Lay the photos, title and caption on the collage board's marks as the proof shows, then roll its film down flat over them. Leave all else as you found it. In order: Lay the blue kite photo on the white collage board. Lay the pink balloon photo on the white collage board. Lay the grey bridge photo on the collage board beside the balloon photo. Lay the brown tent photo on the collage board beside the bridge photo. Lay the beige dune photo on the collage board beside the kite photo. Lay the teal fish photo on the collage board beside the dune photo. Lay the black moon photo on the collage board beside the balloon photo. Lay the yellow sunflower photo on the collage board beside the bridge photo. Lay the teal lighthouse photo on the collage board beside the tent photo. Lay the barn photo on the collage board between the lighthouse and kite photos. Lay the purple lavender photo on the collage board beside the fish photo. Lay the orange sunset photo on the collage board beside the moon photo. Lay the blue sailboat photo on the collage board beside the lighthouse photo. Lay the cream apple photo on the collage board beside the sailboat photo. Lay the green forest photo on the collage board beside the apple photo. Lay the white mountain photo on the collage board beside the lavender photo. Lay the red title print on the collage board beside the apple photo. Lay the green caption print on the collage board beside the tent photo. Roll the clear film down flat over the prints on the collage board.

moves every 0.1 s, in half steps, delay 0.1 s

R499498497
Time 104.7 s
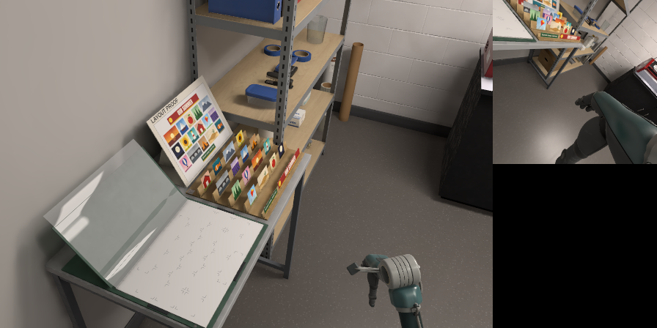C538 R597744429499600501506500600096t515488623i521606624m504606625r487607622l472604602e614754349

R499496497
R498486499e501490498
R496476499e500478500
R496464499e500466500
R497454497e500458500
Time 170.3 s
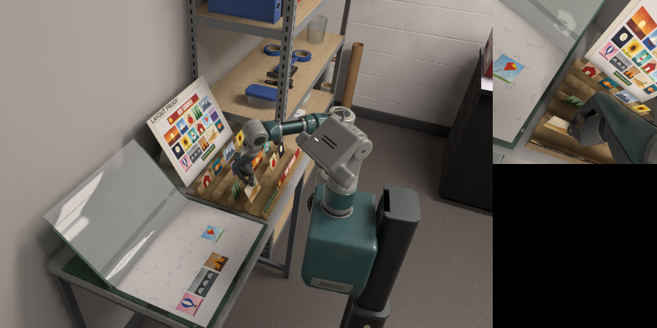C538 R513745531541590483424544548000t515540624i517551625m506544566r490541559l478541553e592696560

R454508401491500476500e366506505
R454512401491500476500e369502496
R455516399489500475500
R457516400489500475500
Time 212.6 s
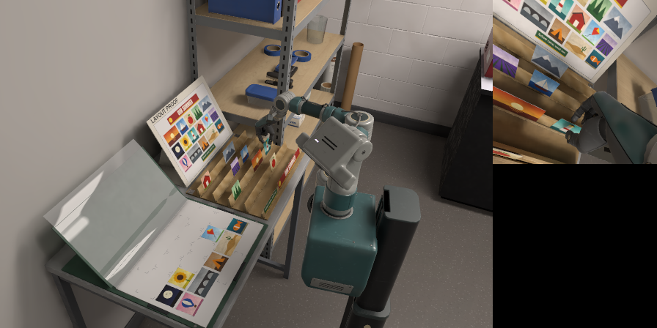C538 R532756616516598492417518552009t515530624i515564626m506544574r490540566l479539559e608697555

hold
hold
R499496496
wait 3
Rt500504501i500494500
hold
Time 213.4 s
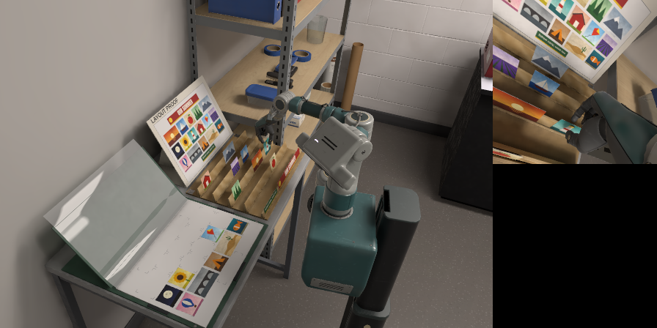C538 R532755616516598492417518552008t515530624i515563626m506544574r490540566l479539559e608697555

Rt500504500i500494500
Rt500506500i501493500
Rt500506500i501494500
Rt500505500i501494499
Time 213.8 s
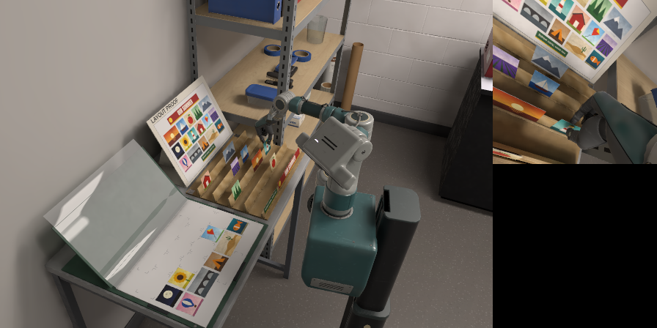C538 R532755616516598492417518552000t515537625i516555626m506544574r490540566l479539559e608697555

Rt500506500
Rt501504499i501495499
Rt501507498i501492498m500500497r500501498l500501498
Rr500500497l500500497
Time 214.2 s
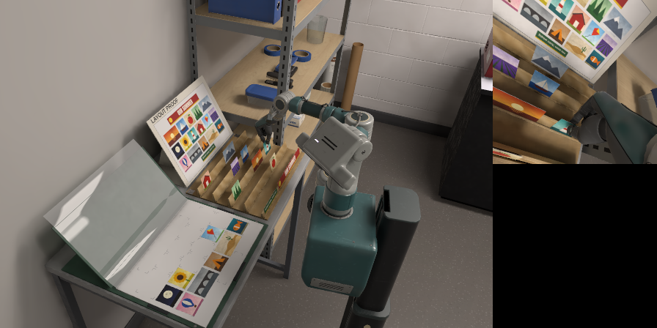C538 R532755616516598492417518552000t515540625i517552626m506544574r490540566l479539559e608697555

R501486496i501492497m500500497
R502462494i501494498m500500497r500500497l500500498
R503432490m500500497r500500497l500501498
R501408484i501496499m500500497
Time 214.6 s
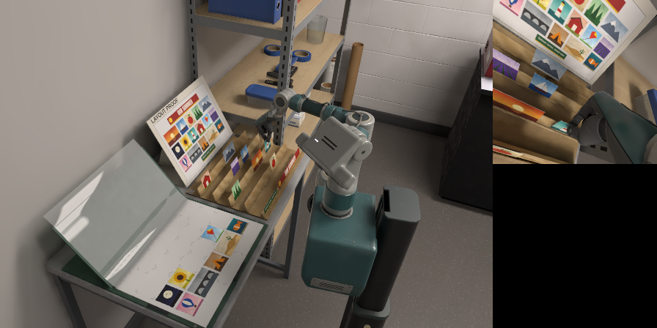C538 R532750615516598492417518552000t515538625i517549625m506544570r490540562l479539556e608697555

R490416461499500497500
R471450428497500491500t501508497m500500498r500501499l500501498
R455482404494500487500
R450496394494498486500
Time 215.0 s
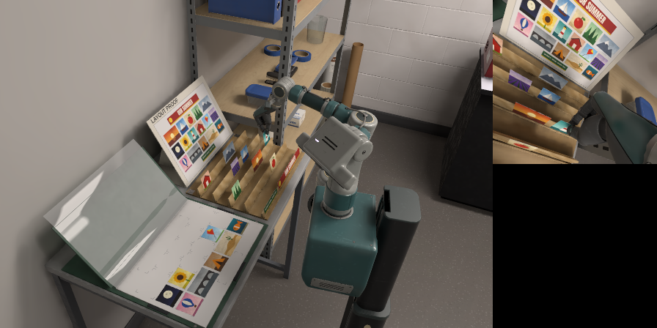C538 R529737605520598491417522552000t515539625i517550625m507544567r490540560l478541554e609696554

R450502394494500486500r499501499
R448502393494500487500e465506516
R450502394494500487500
R450500394494500487500
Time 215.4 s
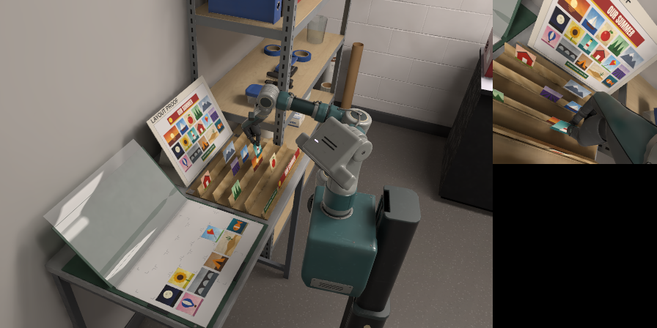C538 R519737583529595487420531551000t515539624i517550625m507544566r490541559l478541553e604696556

R450502394494500486500
R450502394492500487500
R450502394492500487500
R452500394494500487500
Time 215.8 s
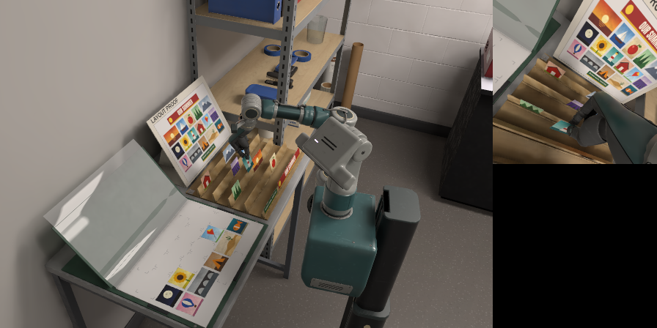C538 R509737562538591483423541549000t515539624i517550625m507544566r490541559l478541553e593696560

R452502394494500486500
R452502394494500487500
R450502394494500487500e403502502
R452504394494500487500e401500495
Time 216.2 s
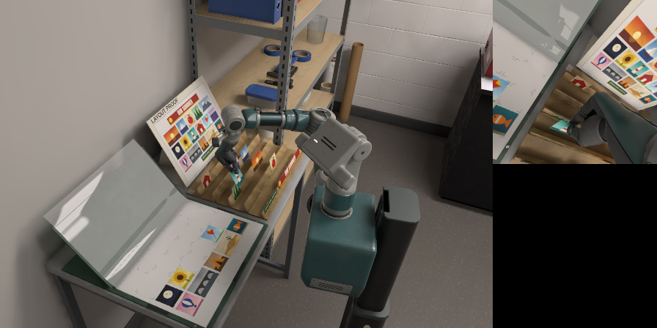C538 R497738537547586479428551547000t515539624i517550625m507544566r490541559l478541553e570698562

R452506394495500488500e398498490
R454512395494500487500
R454516395494500487500
R454520395494500486500
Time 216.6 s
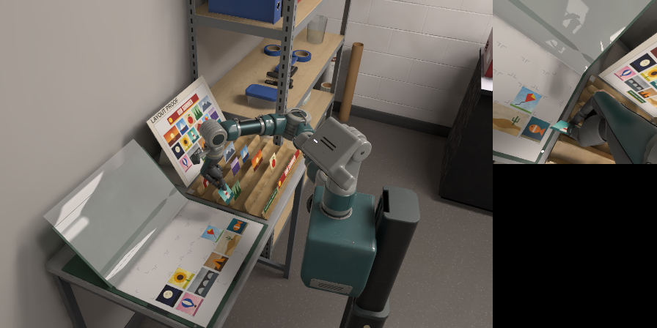C538 R488740516555580476433560545000t515539624i517550625m507544566r490541559l478541553e548699559

R454520395495500488500
R456522395494500487500
R456522395494500487500e406506446
R456522395494500487500e410488441
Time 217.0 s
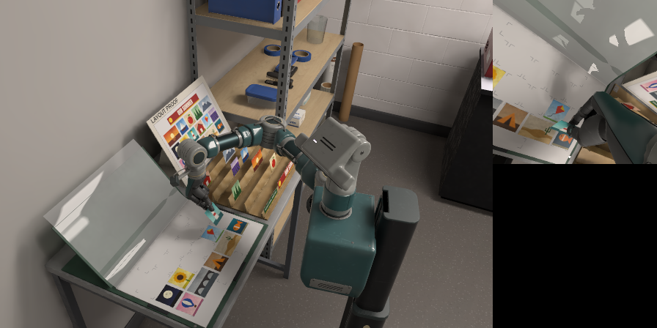C538 R478745494563573473440568542000t515539624i517550625m507544566r490541559l478541553e527701549

R454520395495500490500e415494437
R456520395495500490500e420508430
R461528401495500488500e429520429
R464536415495500490500e440520432
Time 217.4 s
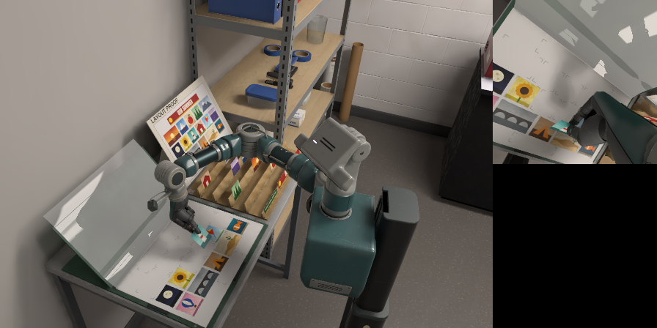C538 R470748476568567471445574539000t515539624i517550625m507544566r490541559l478541553e514701539

R476544438496500492500
R488546467
R496538486
hold
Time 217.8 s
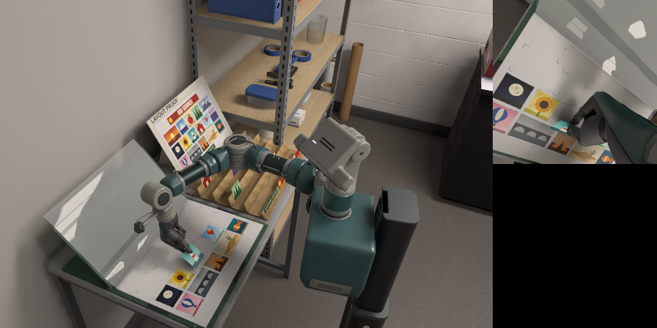C538 R465757465572563470449577538000t515539624i517550625m507544566r490541559l478541553e505705528

hold
hold
R503508499502504501500
R502516501504508499500
R503514499
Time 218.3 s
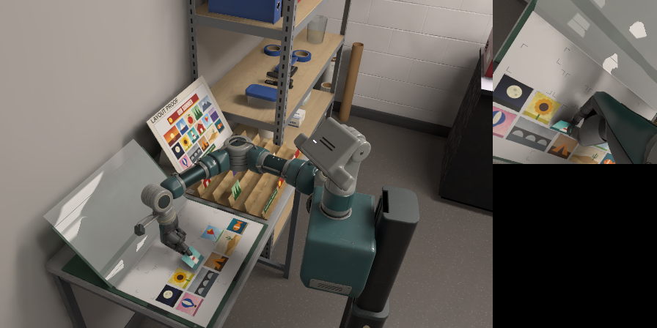C538 R465760465571563469449577539000t515539624i517550625m507544566r490541559l478541553e505707527

hold
hold
R503500499t502508498
hold
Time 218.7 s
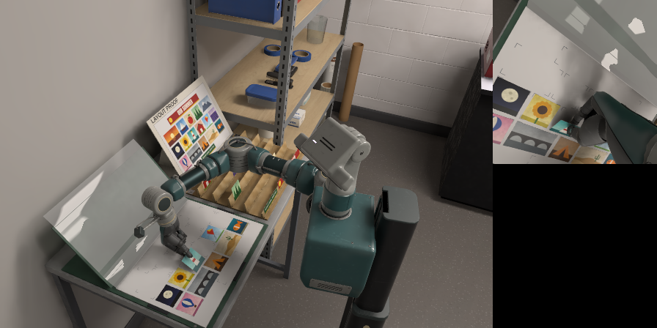C538 R465761465571563468450576541000t515539624i517550625m507544566r490541559l478541553e505708527

hold
hold
R503500499
hold
hold
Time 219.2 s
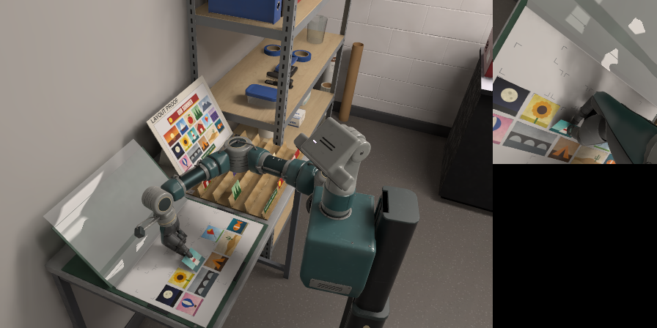C538 R465761465571563468450576541000t516539625i517550625m507544566r490541559l478541553e505708527

hold
R498498499
R496496499498500499500
hold
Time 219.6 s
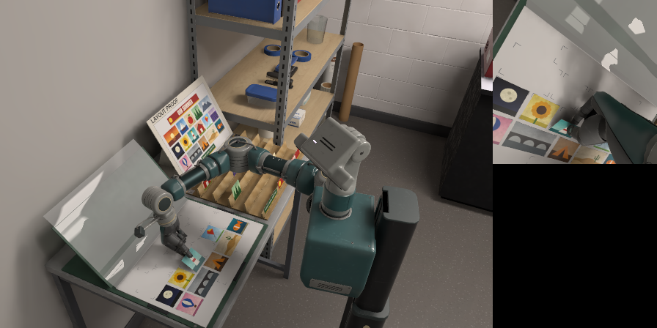C538 R465761465571563468450576541000t516539625i517550625m507544566r490541559l478541553e505708528

R501500498
R503502499
hold
hold
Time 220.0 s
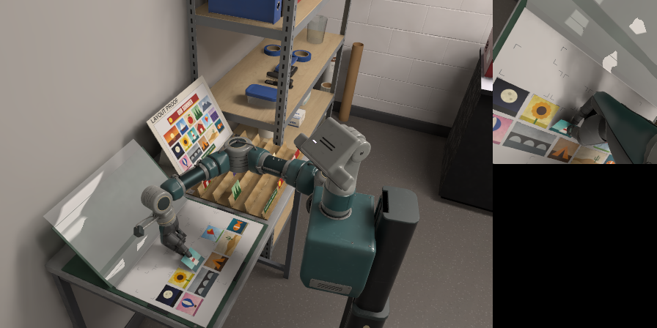C538 R465761465571563468450577540000t516539625i517550625m507544566r490541559l478541553e505708527

hold
Rt501504499i500497499
Rt499500500i500501500
Rt500499500
Rt500498500i500502501
Rt501498500i500503501
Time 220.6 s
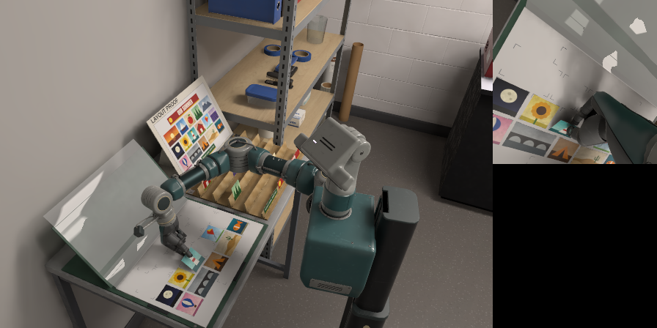C538 R465761465571563468450577540000t515537625i517550625m507544566r490541559l478541553e505708528

Rt500498500i499505501
Rt500493499i498511500m500500503r500500502l500500502
Rt500492499i498514500m500500505l500500503
Rt500495499i498512500m500500506l501498505
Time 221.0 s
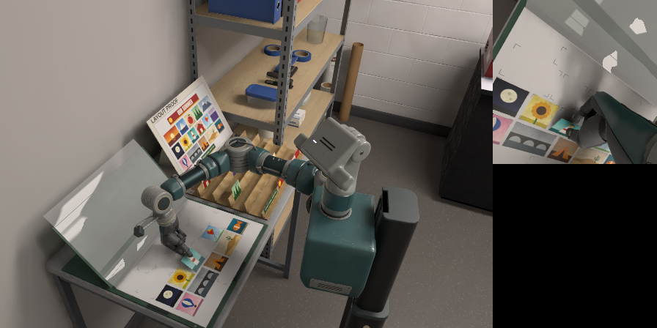C538 R465761465571563468450577540002t515533625i516557626m507544568r490541560l478541554e505708528

Ri500505499m500500505r500500502l501498503
Ri500500499m500500502r500500502l501499503
Rm500500502r500500502l500500502
R481492506504500508500r500500502
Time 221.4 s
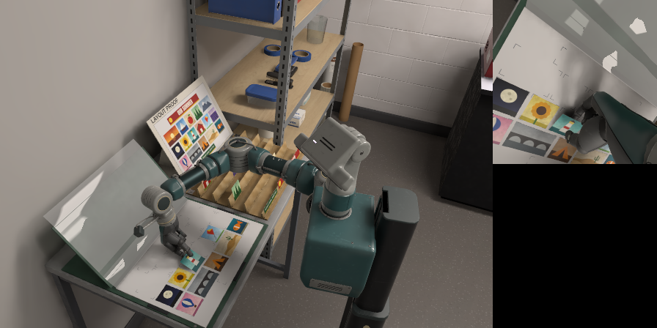C538 R465761465571563468450577540010t515529624i516564625m507544573r490541563l479539558e505708528

R446478523508500520500r500500502
R445454535510500526500
R480428542511500525500r500499501
R514424555510500520500r500499501e537452550
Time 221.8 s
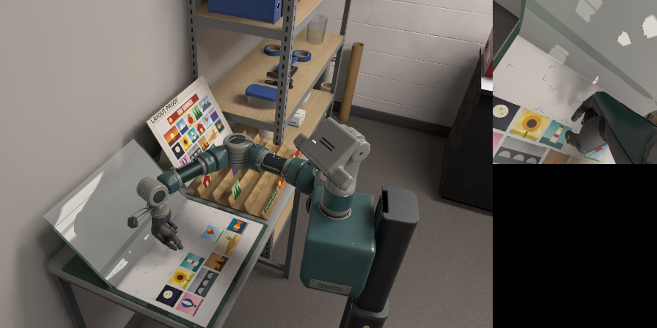C538 R456755471562573471441568544010t515529624i516564625m507544574r490541565l478539559e504704527

R526442576508500520500e550464560
R523468591507500517500e561482564
R520486601507498517500e570492565
R519496603508498515500e571494559
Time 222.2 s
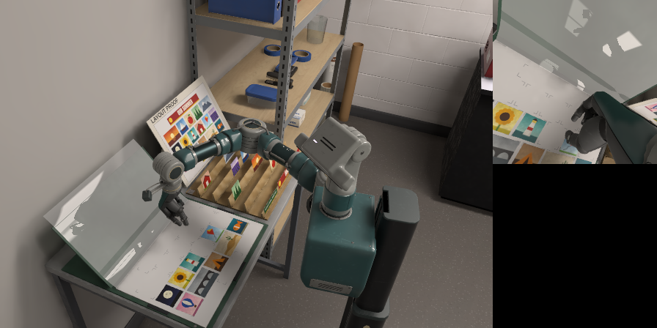C538 R460745488551582476432556548010t515529624i516564625m507544574r490540566l478539559e515697539

R519498603507498517500
R519498603507498517500
R519498603509498518500
R519498603510500516500
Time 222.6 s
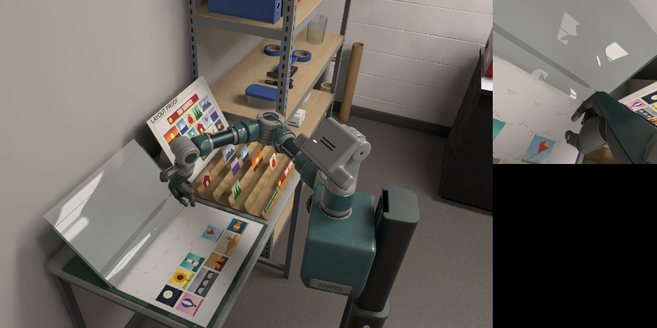C538 R463745513540590481425544549010t515529624i516564625m507544574r490540566l478539559e534697553

R517498602507500517500
R517498602507498517500
R519498603509498518500e579500523
R519498603509500518500e575498520
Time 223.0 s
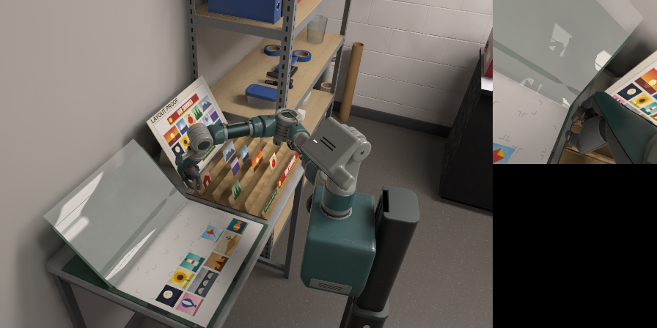C538 R466745532530594486420533551010t515529624i516564625m507544574r490540566l478539559e546698558

R519496603507500517500e572500517
R520510593508498515500
R520532576506498513500
R516546547505500510500
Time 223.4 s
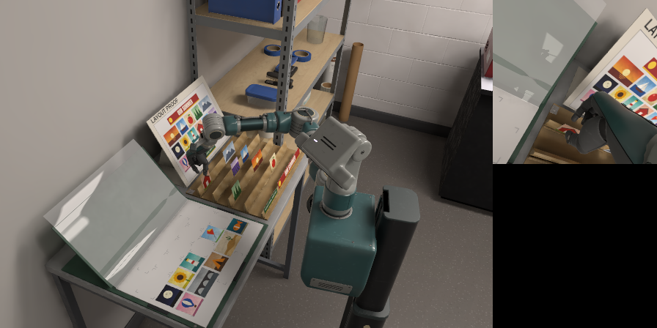C538 R470748554519598491417520551010t515529624i516564625m507544574r490540566l478539559e563698562

R511546518
R506534500
hold
hold
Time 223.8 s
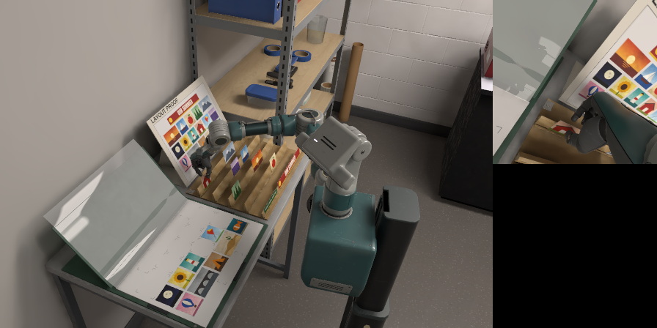C538 R471755557516598492416518552010t515529624i516564625m507544574r490540566l478539559e566700562

R501498496500500500500
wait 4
R501496496
hold
hold
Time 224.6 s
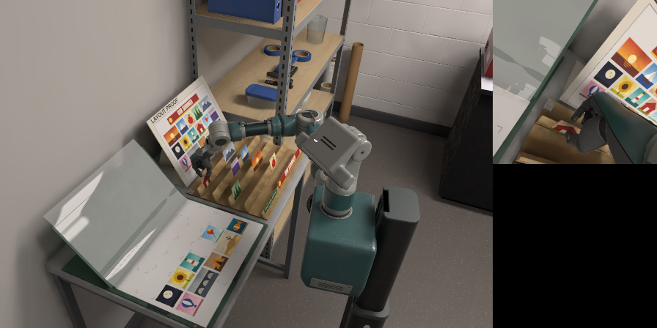C538 R471755557516598492416518552010t515529624i516564625m507544574r490540566l478539559e566700562

hold
Rt500504500i500496500
hold
Ri500496500
Rt499503500i500496500
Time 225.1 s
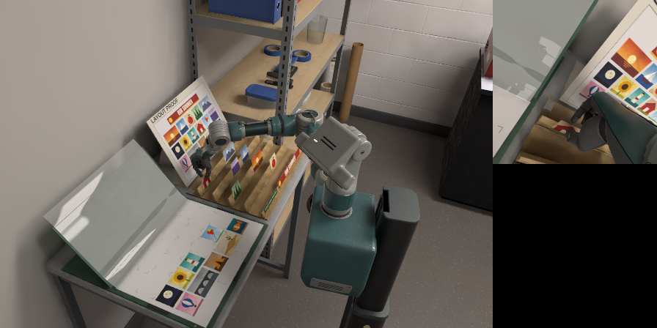C538 R471755557516598492416518552004t516533624i516561625m507544574r490540566l478539559e566700562

Rt499503500i500496500
Rt500503500i501496500
Rt500503500i500495500
Rt500503500i500496500
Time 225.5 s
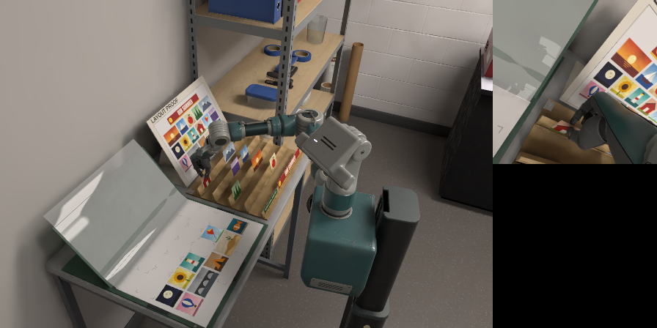C538 R471755557516598492416518552000t515536624i516556625m507544574r490540566l478539559e566700562

Rt500503500i500495500
Rt500504500
R503486497t500501499i500498499
R504462495t501504499i501495498m500500497r500500498l501500498
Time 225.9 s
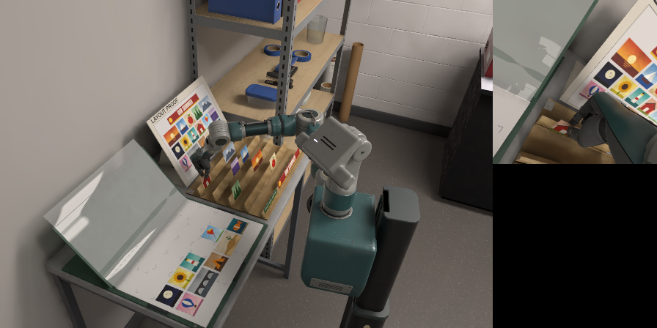C538 R471755557517598492416518552000t515538624i516552626m507544574r490540566l478539559e566700562

R504446476499500496500t501504498r500500497
R503444446495500488500t501506499i501495499m500500497l501500497
R498462415492500480500t500505499m500500497r500500497
R495486398489500475500i501495498m500500497r500500497l500500498
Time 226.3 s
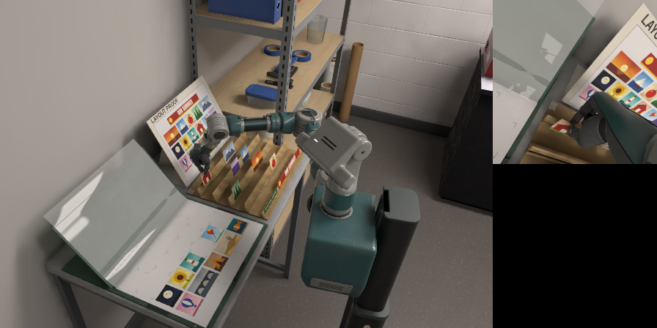C538 R472745550521597490418524552000t515539624i517551626m507544571r490540563l479539557e564698562

R496504389488498473500t500505499i501494498m500500497l500500498
R496510387488498471500m500500497r500501498l500501498
R498512388488500471500
R499512386488500471500
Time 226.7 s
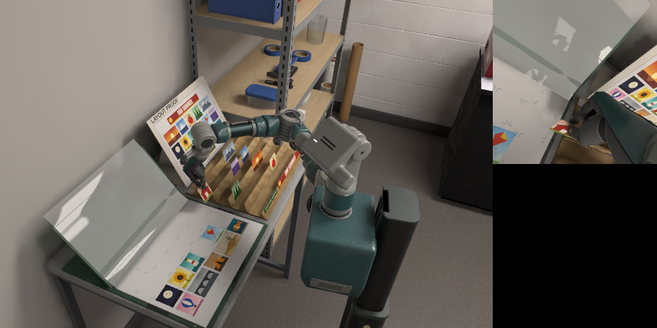C538 R471746527540590483424543548000t515540624i517551626m507544567r490540560l479540554e549698559

R501512387488500473500e420490468
R501512387488500473500e422490462
R500512389488500473500e420500455
R500514389488500471500e420514449
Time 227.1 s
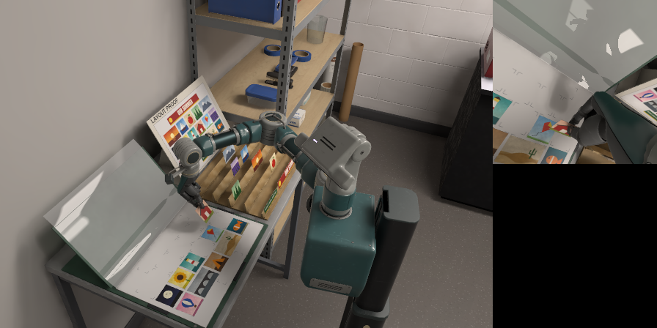C538 R472748504557579476434561544000t515539624i517551626m507544567r490541560l479540554e533697552

R500518395490500474500e430518450
R499528405489500475500e438522451
R502540429491500482500
R502546461
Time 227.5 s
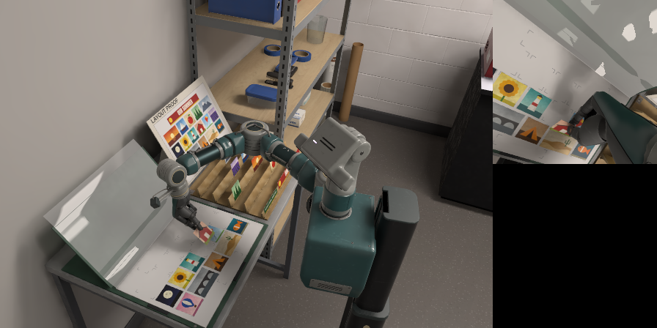C538 R472752483570564470447576539000t515539624i517551626m507544567r490541560l479540554e518701542

R503538484499500497500
R502518494
R501504496
hold
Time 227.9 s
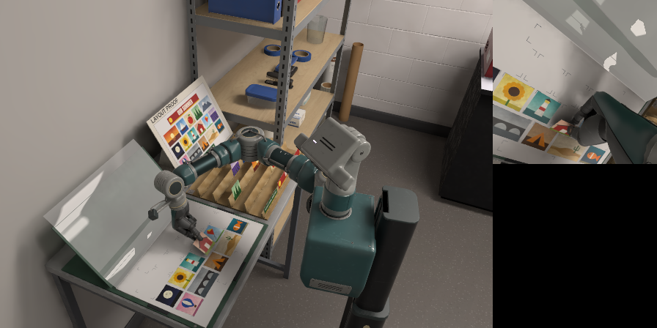C538 R472759480572562470449577537000t515539624i517551626m507544567r490541560l479540554e515705539

hold
R500508500502502501500
R497516501
Rt501506498r500501499l500500499
hold
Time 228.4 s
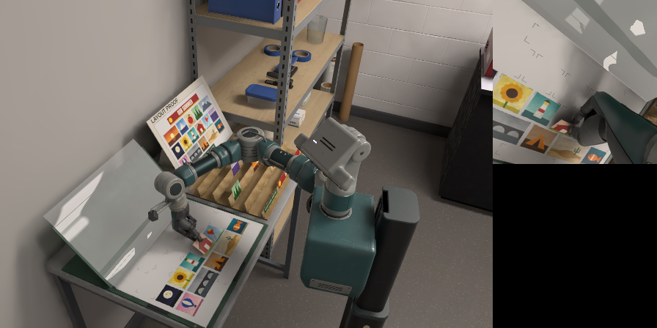C538 R472761481572563469449577539000t515539624i517551626m507544567r490541560l479540554e515706539

hold
R501498498
R499496497
R499498497
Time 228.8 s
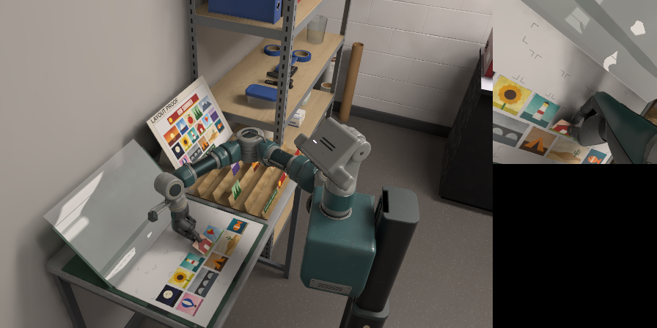C538 R471761481572563469449577539000t515540624i517551626m507544567r490542559l478540553e515706539

R501502498
hold
hold
hold
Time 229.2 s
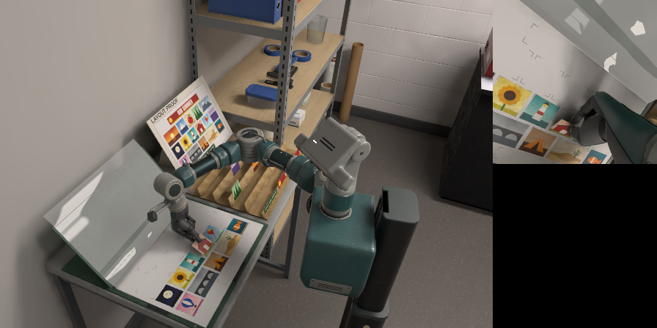C538 R471761481572563469449577538000t515539624i517552626m507544567r490542559l478540553e514706539

Rt500503499i500497499
Rt499500500i500499500
Rt500499500i500501500
Rt500498500i500502500
Rt501498500i500503500
Rt500498500i499506501
Rt500492500i498517501m500500503r500500502l500500502
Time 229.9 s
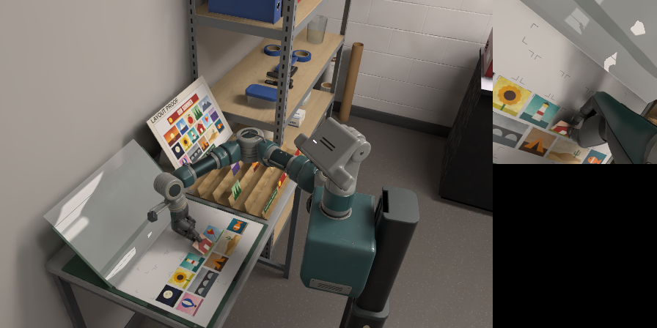C538 R471761481572563469449577538000t515536625i517550625m507544567r490542559l478540553e514706539

Rt500490500i498518499m500500505r500499505l501498503
Rt500494500i499510499m500500506l501498503
Rt500499500i499502499m500499503r500499505l501499503
Rm500500502r500500502
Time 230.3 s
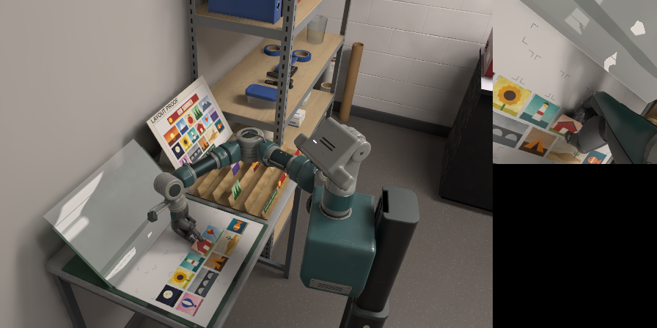C538 R471761481572563469449577538011t515529625i515566625m507543572r490541564l479538557e514706539

Ri500498500m499500502r500500502
R481490506502500507500l500500502
R446476523508500520500
R445454535510500526500
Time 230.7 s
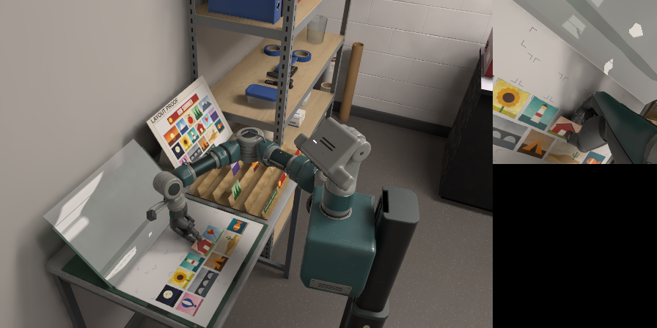C538 R468760482570565470447575539009t515530625i515564625m506543574r490541566l479539559e514706538

R480430542511500525500
R518426556508500520500
R537442575509500518500e567466553
R543468589507500517500e578480557
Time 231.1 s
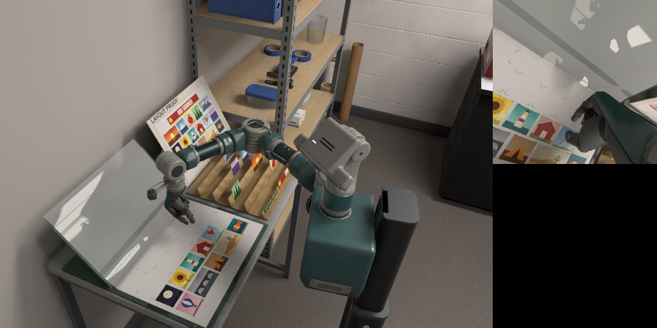C538 R465748493558578475435562544009t515530625i515564625m506543574r490541566l479539559e518699543

R541486595506500514500e589490556
R540496597506500514500
R540498597508500515500
R542498598508500515500
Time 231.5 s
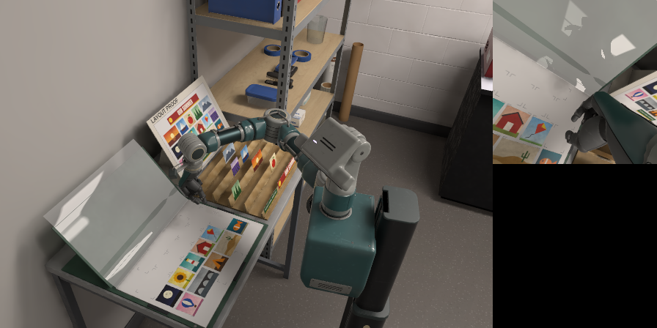C538 R474745516547586479428551547009t515530625i515564625m506543574r490541566l479539559e541696556

R541498600506500514500
R541498600506500514500
R539498599508500515500
R540498597508500515500
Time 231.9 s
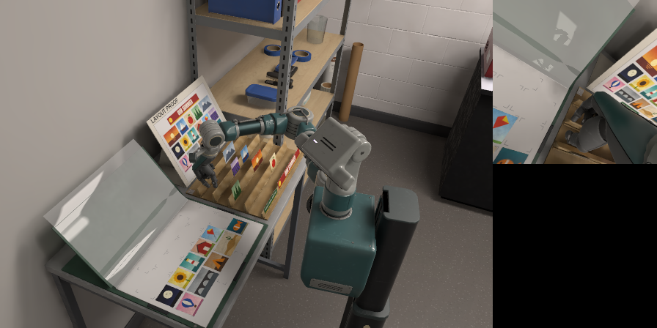C538 R481745534539591482424542549009t515530625i515564625m506543574r490541566l479539559e556697561

R542498598506500514500
R541498600506500514500
R541498600508500515500
R539498599508500515500
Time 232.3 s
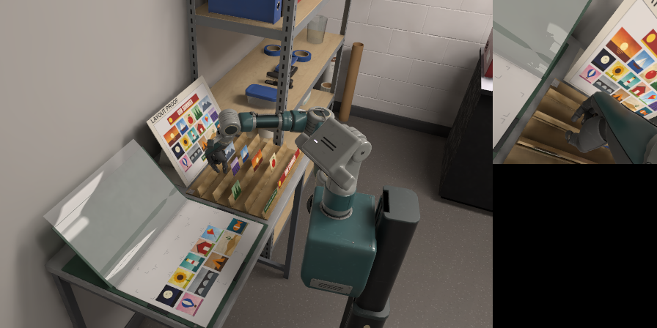C538 R488745556529595486420532551009t515530625i515564625m506543574r490541566l479539559e574698562

R540498597508500515500
R539508588506500514500
R536530571505500512500
R527544547504500508500
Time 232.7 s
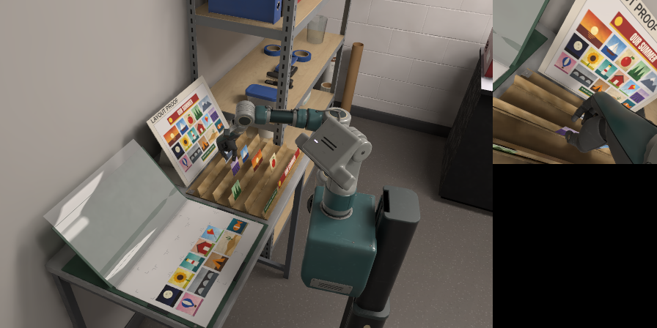C538 R496747575519598491417521552009t515530625i515564625m506543574r490541566l479539559e589698561

R517546518
R508534501
hold
R501502496
